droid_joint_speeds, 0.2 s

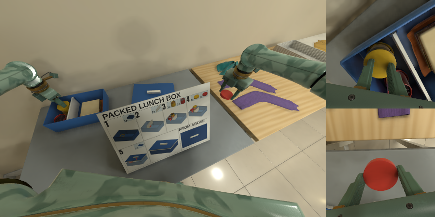R joints 93 37 -98 68 119 -94 -71, 590 -289 119, 1 -1 -100, -76 -65 0, 62. L joints 65 71 -69 60 113 -91 -7, 446 618 71, 1 0 -100, -35 -94 0, 26. Torso joints 326. Base. Head 7 54. Camera 141 7 552, 58 7 -81, 12 -99 0

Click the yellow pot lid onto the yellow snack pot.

[0.00, -0.01, 0.00, -0.01, 0.00, -0.01, 0.00, 0.54, -0.04, -0.05, 0.00, -0.10, -0.01, 0.05, -0.08, 0.77, 0.000, 0.000, 0.000, 0.00, 0.00, 0.00]
